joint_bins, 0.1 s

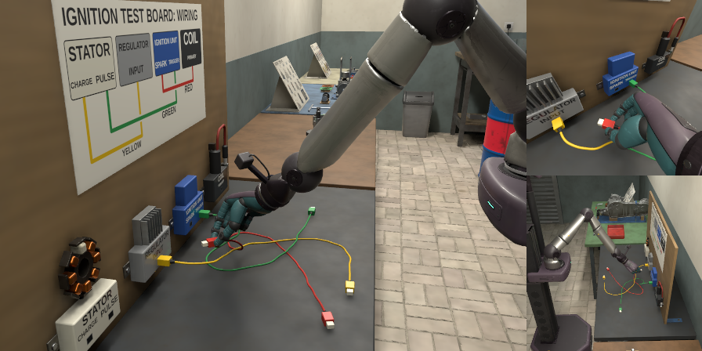R joints -38 58 -29 98 42 -13 52, 669 111 77, 47 35 -81, 59 -81 -1, 3, tips 17 35 124, 15 61 125, 7 45 63, -10 43 56, -22 42 51. Torso joints 698. Base. Camera 383 954 515, 21 -92 -32, -98 -22 0

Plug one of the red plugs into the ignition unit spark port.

111 154 92 121 137 162 160 0 128 128 128 128 128 128 128 128 128 128 128 128 128 128 128 128 128 128 128
